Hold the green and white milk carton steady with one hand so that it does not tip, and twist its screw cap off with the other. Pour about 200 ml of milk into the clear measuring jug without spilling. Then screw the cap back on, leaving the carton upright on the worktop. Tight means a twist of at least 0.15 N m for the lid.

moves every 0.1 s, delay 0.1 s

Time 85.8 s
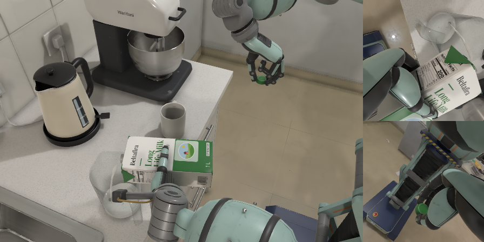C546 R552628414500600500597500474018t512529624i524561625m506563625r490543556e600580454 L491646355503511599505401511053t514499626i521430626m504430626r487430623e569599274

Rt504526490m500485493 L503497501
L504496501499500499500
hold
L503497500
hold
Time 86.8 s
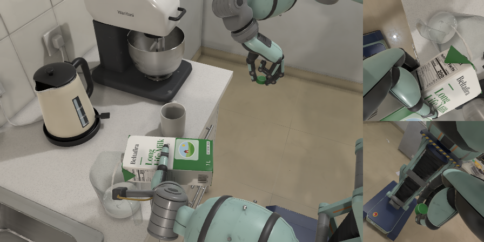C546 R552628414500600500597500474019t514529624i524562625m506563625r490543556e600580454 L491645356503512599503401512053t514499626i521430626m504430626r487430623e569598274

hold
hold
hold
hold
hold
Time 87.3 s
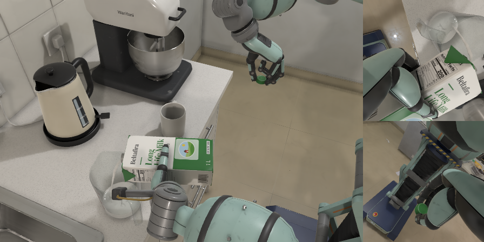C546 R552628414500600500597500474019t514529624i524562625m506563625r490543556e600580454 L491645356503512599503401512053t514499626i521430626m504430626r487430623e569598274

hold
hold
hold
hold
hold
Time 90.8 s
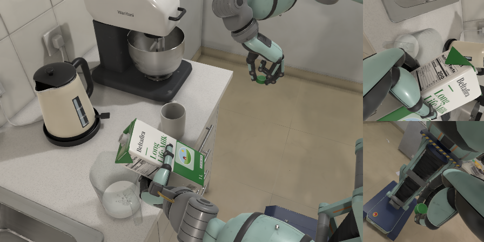C546 R552628414500600500597500474019t515529624i524562625m507563625r490543556e600580454 L486640356497506600564423506053t512499626i521431626m504430626r487429623e577604266

L508487505502501517500
L519490509501500517500
L531494515500500516500
L540499519500500514500
L545502523501500513500
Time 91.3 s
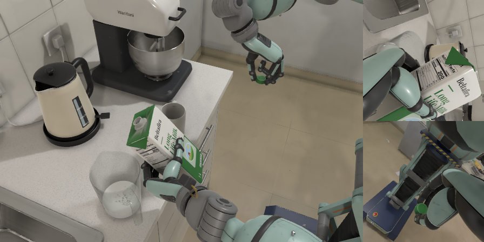C546 R552628414500600500597500474019t515529624i524562625m507563625r490543556e600580454 L494637361497503600585447504053t512499626i521431626m504430626r487430623e583606261

L546506526502500512500
L544511529501500512500e489506510
L541515531501500511500e483511514
L537520533501500511500e475512521
L534521535501501512500e470515527
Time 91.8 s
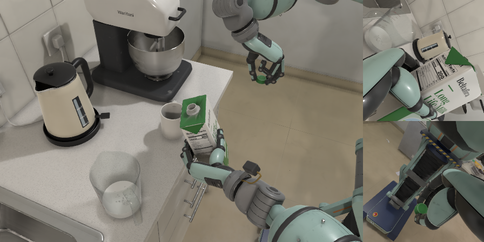C546 R553628414500600500597500474019t515529624i524562625m507563625r490543556e600580454 L516643376496499600595468503053t512499626i521431626m504430626r487430623e581609262

L532523536501500511500
L532525536501500510500
L531524535501500509500
L532523535501500509500
L534521535501500508500e475528545
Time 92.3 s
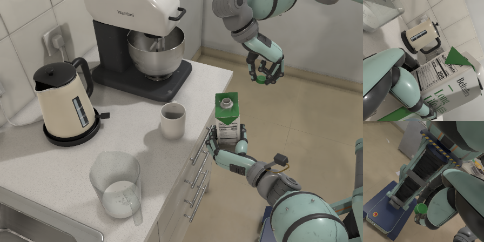C546 R552628414500600500597500474019t515529624i524562625m507563625r490543556e600580454 L533656395497496600599487503053t512499626i521431626m504430626r487430623e568621278

L534519533501500507500e479527545
L532515530501500505500
L528512524500501504500
L521507516
L513503509500500501500
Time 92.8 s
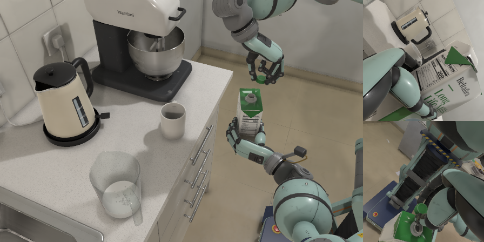C546 R553628414500600500597500474019t515529624i524562625m507563625r490543556e600580454 L549666411498495600600498502053t513499626i521431626m503430626r487430623e562633294

L507500504
hold
hold
hold
R504501499 L501498499501500501500
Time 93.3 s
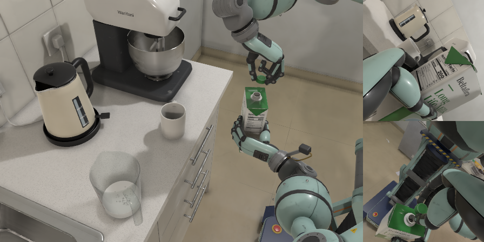C546 R553628414500600500597500474019t515529624i524562625m507563625r490543556e600580454 L551666413497495600600498503053t513499626i521431626m503430626r487430623e562634296

R503503499
R503507500 L501499500500500501500
R503509500 L501499500500500502500
R503512500500501500500e493519492 L501498500
R502513499e493520491 L501498500
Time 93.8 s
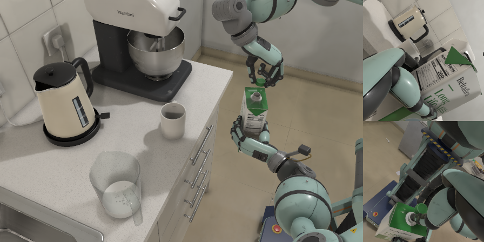C546 R552631414500600500597500474019t515529624i524562625m507563625r490543556e600583454 L551667413497494600600501503053t513499626i521431626m503430626r487430623e562635296

R502512499e493519490
R503509499501500501500e494517491 L501498500500500501500t503454495m501518493r501509497
R504507499e495517492
R503504499e495515490
hold
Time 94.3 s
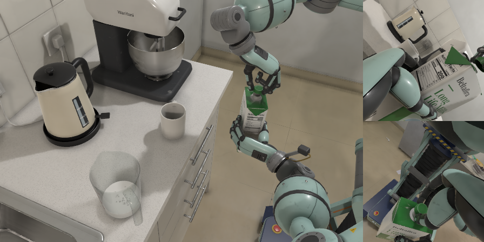C546 R552637414500600500596500473019t515529624i524562625m507563625r490543556e599589455 L550666413497494600600502503053t512499626i521431626m503431626r487430622e562635296

hold
hold
R503500498
R503501497
R503503498
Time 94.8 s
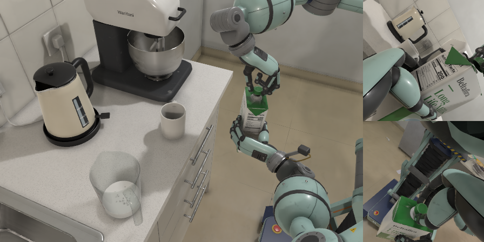C546 R552637413500600500596500473019t515529624i524562625m507563625r490543556e599589455 L550666413497494600600502503053t512499625i521431626m503431626r487430622e562635296

R503504499
R504504500
R504504500
R503504500 Li499529489r500508498
R503504499
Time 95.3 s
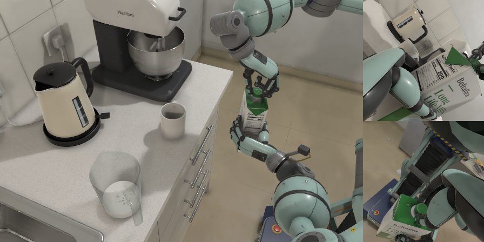C546 R552640413500600500596500473019t515529624i524562625m507563625r490543556e598591455 L550666413497494600600502503053t512499625i521431626m503431626r487430622e562635296

hold
R503500499500501500500
R503500499500507500500
R504500499500513500500
R504500500500520500500
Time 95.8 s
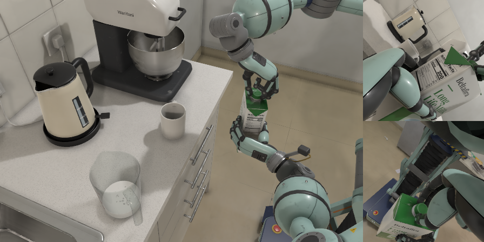C546 R552641413500600500594500466019t514529624i524562625m507563625r490543556e599592457 L550667413497494600600502503053t512499625i520431626m503431626r486430622e562635296

R503500500500526501500e503506514
R503500500500533501500
R503499499500539501500e512500529
R503499499500545500500
R503499499500548500500e520496535
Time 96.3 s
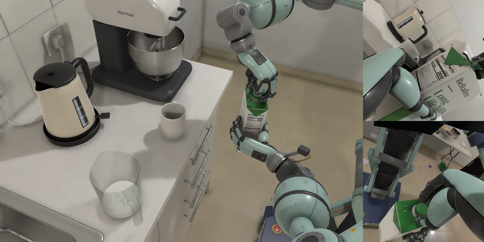C546 R552641413500600501559501419019t514529624i524562625m507563625r490543556e606590475 L550666413497494600600502503053t511499625i520431626m503431626r486430622e562635296

R503500499500549501500
R502499499500550501500e523485528
R502499499499548501500 L502498499
R502499498500545501500e517471508
R503500498500540500500e513463496
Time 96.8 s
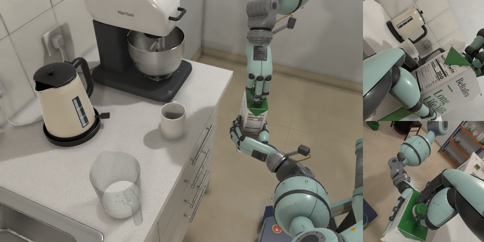C546 R552641413500600500473500404019t513529624i524562625m507563625r490543556e620576489 L551666413497494600600502503053t511499625i520431626m503431626r486430622e562635296

R503499498500536500500
R502499497501534500500t506528490i498488496m498487495
R503500496501532500500e503448452
R503500496501531500500e503445433
R504500496501531500500
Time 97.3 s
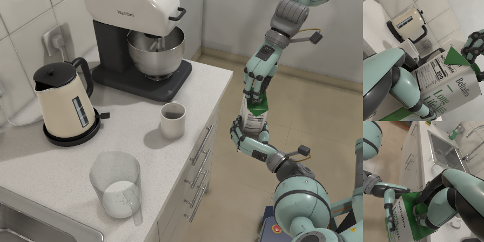C546 R552641413500600499420500440018t514529624i524562625m505563625r490543556e628544467 L551667413497494600600502503053t511499625i520431626m503431626r486430622e562635296

R504500496501527500500e502471425
R505501497501518500500e496495464
R504502498501512500500e490507496
R503503500501510500500e488510508
R503503500501510500500e488510509
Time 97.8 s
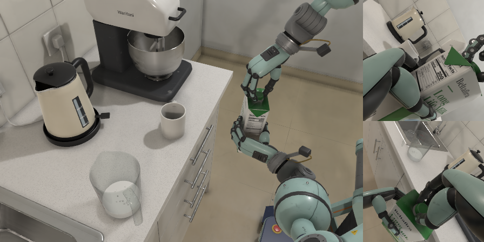C546 R552640413501600500403501474018t515530624i524562625m505563625r490543556e632533442 L551666413497493600600502503053t511499625i520431626m503431626r487430622e562635296

R504503498501510500500e488510506
R504501496501510501500e488509506
R505501497500510501500e488510507
R504501499500510500500e488509506
R503501501500510500500e488509504
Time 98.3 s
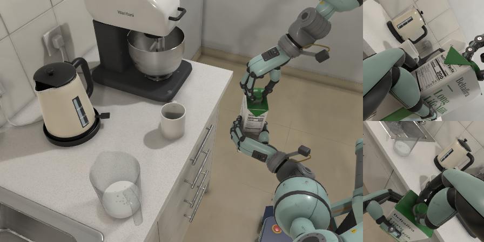C546 R552641412500600500400500492018t515530624i524562625m505563625r490543556e631534443 L551666412497494600600502503053t512500625i520431626m503431626r487430622e562635296

R502500500500516500500e487511505
R502500499500530500500t503526490i497486495e480518509
R502499498501543500500e472526512
R502498499501548499500e465534512
R502499500500549499500e461541511 Lt502454495
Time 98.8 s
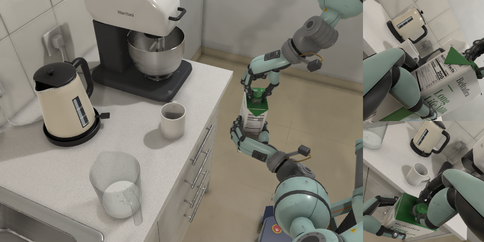C546 R552641412499600500410499544018t514530624i524562625m505563625r490543556e623541445 L551666413497494600600502503053t512499625i520431626m503431626r487430622e562635296

R502499500500548500500e461545508
R502499500500545499500e463547505
R502499499500541499500e467547503
R503499499500536499500e472545502
R503499500500531500500e478541501
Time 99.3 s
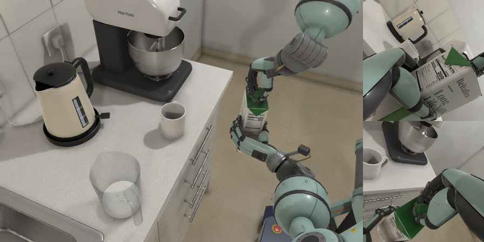C546 R552641413499600500472500596018t514530624i524562625m505563625r490543556e607561448 L550666413497494600600502503053t511500625i520431626m503431626r487430622e562634296

R502499500500527500500i498487495e482537499
R502498500500522500500t504524491e485533498
R502498499500516500500t505526490i498487495m501485493e489526499
R502498499500508500500
Rt507527490
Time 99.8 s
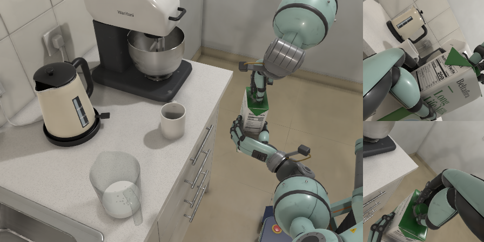C546 R552641413500600500513500599018t512529624i524561625m507564626r490543556e602573448 L550666413498494600600502503053t511500625i520432626m503431626r487430622e562634296

R503498499
hold
Rt505518494i498492497m499490496
Rt501504499i499498499m500498499e496511500
R502497499t500499500i500501500m500501500
